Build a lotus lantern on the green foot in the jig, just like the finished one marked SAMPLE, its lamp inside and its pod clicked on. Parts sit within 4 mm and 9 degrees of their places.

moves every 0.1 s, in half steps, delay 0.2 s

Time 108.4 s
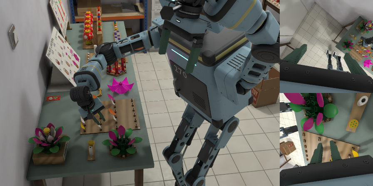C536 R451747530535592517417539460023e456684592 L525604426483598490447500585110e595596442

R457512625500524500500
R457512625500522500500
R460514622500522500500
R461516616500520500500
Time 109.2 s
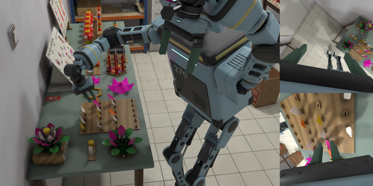C536 R434753581539592505409539487023e462681633 L525604426483598490447500585110e596596442

hold
hold
R506516500500498500500
R512530501500496500500
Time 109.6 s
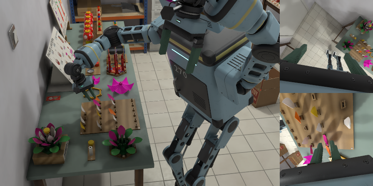C536 R433755585539592506409539488023e463681635 L525604426483598490447500585110e596596442

R512532501
R508524500500500500478
R504514501
hold
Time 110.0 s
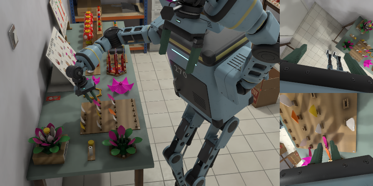C536 R435760585539592506409539487023e463684635 L525604426483598490447500585110e595596442

hold
R500498500
R500486500
R501466498500496500500
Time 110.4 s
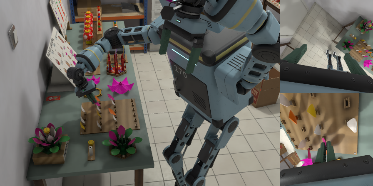C536 R436761585539592506409539487006e463684635 L525604426483598490447500585110e596596442

R509440490500482500500
R521422477500462500500
R534432464500434500500e483474479
R545452454501412498500
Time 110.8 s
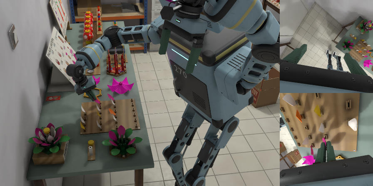C536 R437754584538592508410539482005e463681636 L525604426483598490447500585110e595596442

R549470449502402499500
R547478446500400500500
R546486444500400500500
R546488442500400500500e480486441
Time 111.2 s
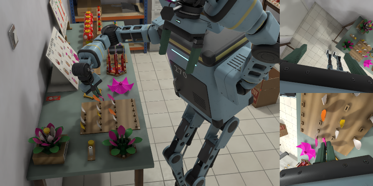C536 R445743575527592528436539434005e459678629 L525604426483598490447500585110e595596442

R547490440500400500500e481474439
R545488438500400500500e481466437
R545488438500402500500e486468436
R546488436500402500500e489474439
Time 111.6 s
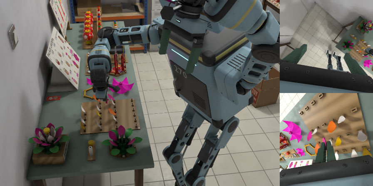C536 R457740561497592539507539408005e454673613 L525604426483598490447500585110e595596442

R547488434498400499500
R549490432499400498500
R549488430500400500500
R551490431500400500500
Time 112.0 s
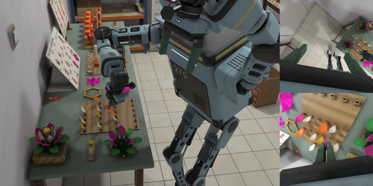C536 R465738549474592529562539432005e453670603 L525604426483598490447500585110e595596442

R554492429500402500500e502480455
R556494428498402499500e502478459
R561504427499400498500e505498466
R560522429501404498500
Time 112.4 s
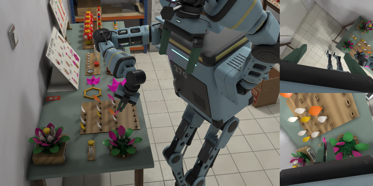C536 R477735534462592504592538492005e453667592 L525604426483598490447500585110e595596442

R548554444500430500500
R530580465498458499500
R514578485499480498500
R503556497
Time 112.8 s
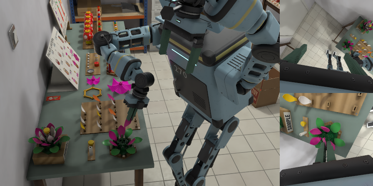C536 R489740519468592479578538550005e455669584 L525604426483598490447500585110e595596442

R499530502
hold
hold
hold
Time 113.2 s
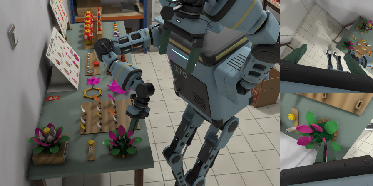C536 R491753517471593476573538556006e456677583 L525604426483598490447500585110e595596442

R498502501501502502500
R497504503503504505500
R499506502
R502506501
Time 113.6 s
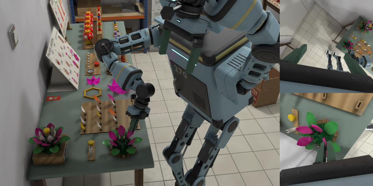C536 R490753518470592477574538556005e456677583 L525604426483598490447500585110e595596442

R500508500
R500510500
R500508500
hold
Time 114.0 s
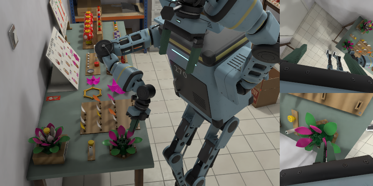C536 R491755518469592478574539556006e457678582 L525604426483598490447500585110e595596442

hold
hold
R498506499
R498510499500500500514
R500510500
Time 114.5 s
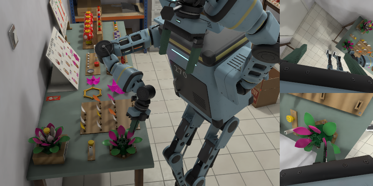C536 R491755518469592478574538556006e457679582 L525604426483598490447500585110e595596442

hold
hold
R501494502
R506470516500502500500
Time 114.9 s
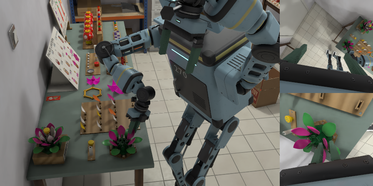C536 R490757518469592478574538556020e457680582 L525604426483598490447500585110e595596442

R505446535501504496500e487462526
R485452571507508489500e480454569
R458474603513514481503e481458617
R444494618518520472500e491466643
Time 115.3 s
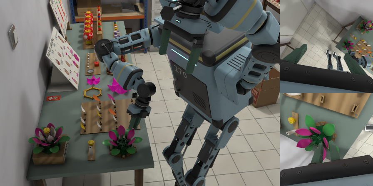C536 R491751521470593478575537555020e456676585 L525604426483598490447500585110e595596442

R440504619519524468500e507470647
R438508616517524465500e520476642
R439506614516524465500e532480630
R441508615516524465500e538488615
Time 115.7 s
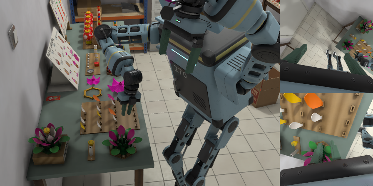C536 R481748545485599492587516547023e454668612 L525604426483598490447500585110e595596442

R439506612513524466500e542490598
R440506610512524464500
R440504610510524463500
R442508609507522467500
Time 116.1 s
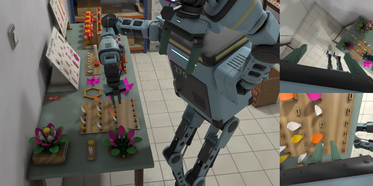C536 R468749569511599503594489531023e461665638 L525604426483598490447500585110e595596442

R449512600505518472500
R464520580505510481500
R480526553503504490500
R491518527
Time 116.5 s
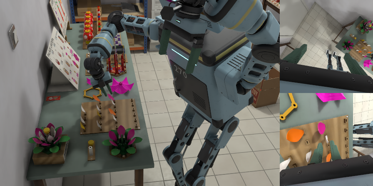C536 R455751592536593505592464514023e469666650 L525604426483598490447500585110e595596442

R497506510
hold
hold
R509518498
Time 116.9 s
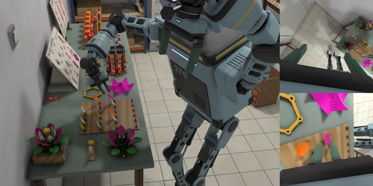C536 R452754599540592505591460512023e470667652 L525604426483598490447500585110e596596442

R517534498
R516534500
R510524501499500502478
Re497496497
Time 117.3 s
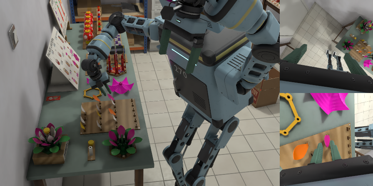C536 R454758599540592505591460512023e470668651 L525604426483598490447500585110e595596442

R502504501
hold
R500498500
R500486500
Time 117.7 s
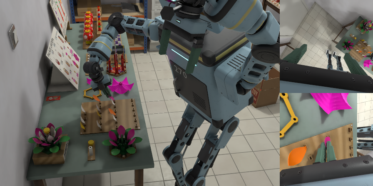C536 R456761600539592505591461512006e469668650 L525604426483598490447500585110e595596442

R501466498500498500500
R503440482500494500500
R508420463500488500500
R516428432501474498500
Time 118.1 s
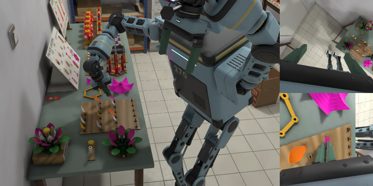C536 R456758599539592505591461512006e470667652 L525604426483598490447500585110e595596442

R523446405501458498500
R528466387502450501500e440486399
R529476383500448500500e442486383
R531482382500448500500
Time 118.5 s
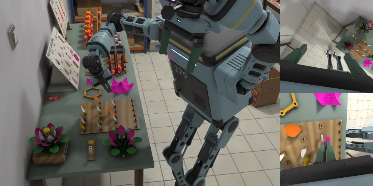C536 R459743586538592512587460529006e465664645 L525604426483598489447500585110e595596442

R531484382500446500500
R529482383498446499500
R529482383498448499500
R529484383500448500500e497490363
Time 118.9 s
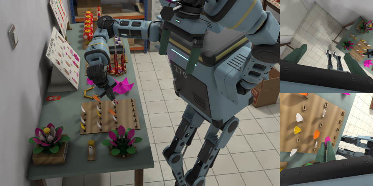C536 R466738557528592528566460564006e453662611 L525604426483598490447500585110e595596442

R527482381499448502500
R528482379498446501500
R528484379498446499500
R528484379500448500500
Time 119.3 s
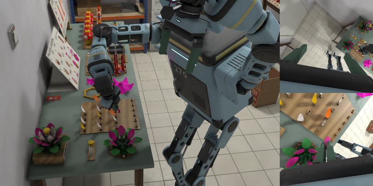C536 R472734532516592536536461585006e455661582 L525604426483598490447500585110e595596442

R527490383499450502500
R526514387498454501500
R525542397498464499500
R515574434500480500500
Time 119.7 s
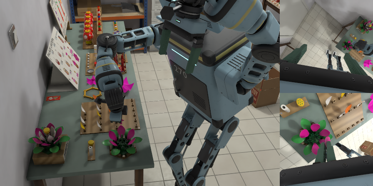C536 R478732506501592539501461592006e466662555 L525604426483598490447500585110e595596442

R503592472498492501500
R497582495498498501500
R498556501
R498528501
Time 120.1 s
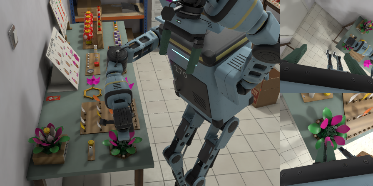C536 R482746494497592539488461591006e475671546 L525604425483598490447500585110e595596442

R499510502
hold
hold
R498502501
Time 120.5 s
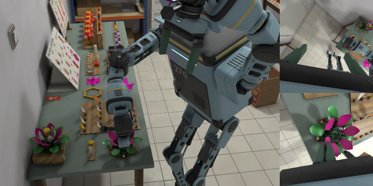C536 R481753494496592538489462592006e476675545 L525604426483598490447500585110e596596442

R496502501500498500500
R496504499
R498506499
R500510500
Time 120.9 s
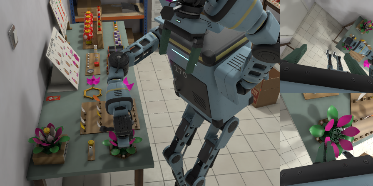C536 R481754494496592538488462592006e476675545 L525604426483598490447500585110e595596442

R500512500
hold
hold
hold
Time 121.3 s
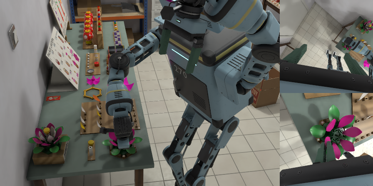C536 R481756494496592538488462592006e476676545 L525604426483598490447500585110e595596442

R500506500
R500510500502500501514
R500508500
R500502500500500500500
hold
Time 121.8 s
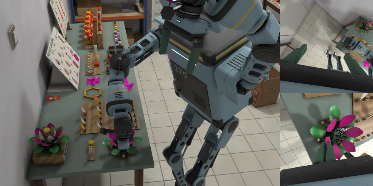C536 R481757494496592539488461591015e477678544 L525604426483598490447500585110e595596442

R499494498
R499464489498504499500
R495434486496514499500
R470436521489544501500e450454549
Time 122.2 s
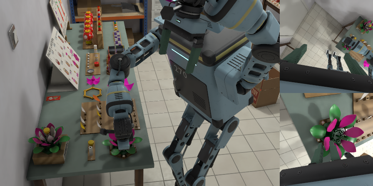C536 R481757494496592539488461591020e477677544 L525604426483598490447500585110e595596442

R443460566483576502500e414462607
R427490597476594504500e405478649
R426514607475602508500
R426522607478604513500
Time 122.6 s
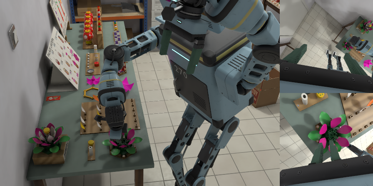C536 R475745499506595531517468593020e467669555 L525604425483598490447500585110e595596442

R426524607483604516500
R425524604486600521500
R428526601491592520500
R441526582494564513500
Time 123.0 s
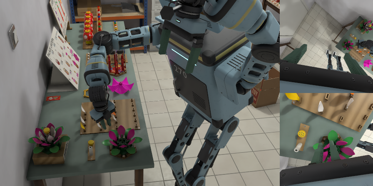C536 R458749521511599508580487558020e454668590 L525604426483598490447500585110e595596442

R457524559498532508500
R478514529501512504500
hold
hold
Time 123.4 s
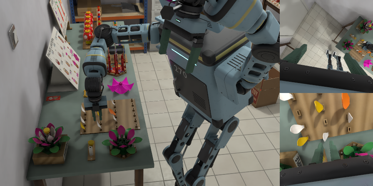C536 R445754540501600499599499513020e454669611 L525604426483598490447500585110e595596442

hold
R502518501500498500500
R504534501499498502500e500510492
R504536499
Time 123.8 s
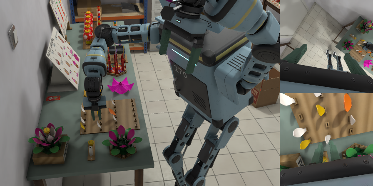C536 R445755540501600500599499513020e454669610 L525604426483598490447500585110e595596442

R501522498499500502481
R500512500
hold
hold
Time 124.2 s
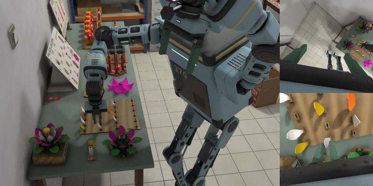C536 R445761540500600500599500514010e454671609 L525604426483598490447500585110e595596442

R501500502
R499486502
R501464498
R510432484
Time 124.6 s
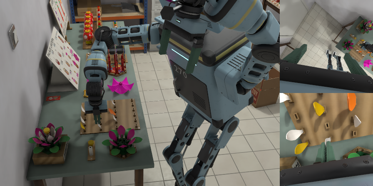C536 R445761540500600499599500514004e454672609 L525604426483598490447500585110e595596442

R526412465
R547418438e495460455
R566436416e495468424
R577456403e499480409
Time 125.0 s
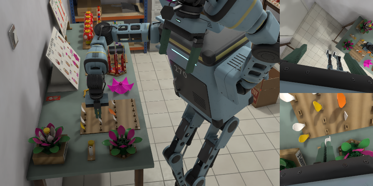C536 R449746535499600499599501513004e453666609 L525604426483598490447500585110e595596442

R579476403e505494402
R569512413
R556548430
R531562461
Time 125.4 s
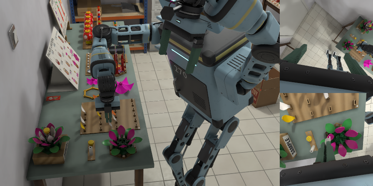C536 R465738515500600500599500514004e453661591 L525604426483598490447500585110e595596442

R510554486
R500534500
hold
hold
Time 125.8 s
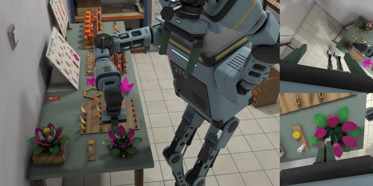C536 R471750508500600500599500513004e456668579 L525604426483598490447500585110e595596442

hold
R500502500
R498504499500498500500
R498510499
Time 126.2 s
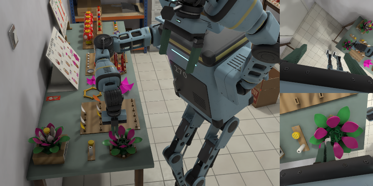C536 R471750508500600500599500514004e456669579 L525604426483598490447500585110e595596442

R500514500
R500512500
hold
hold
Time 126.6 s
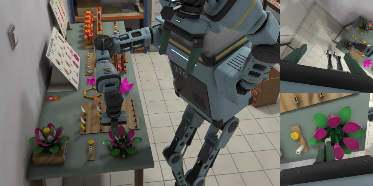C536 R471753508500600500599500514004e456670579 L525604426483598490447500585110e595596442

hold
R500506500
R500510500500500500513
R500508500
hold
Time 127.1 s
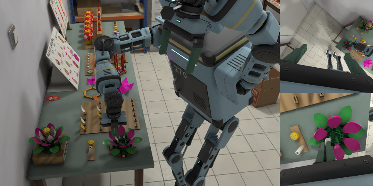C536 R471754508500600500599500514006e456671578 L525604426483598490447500585110e595596442

hold
R499496502
R499470510
R498446524
R491456564
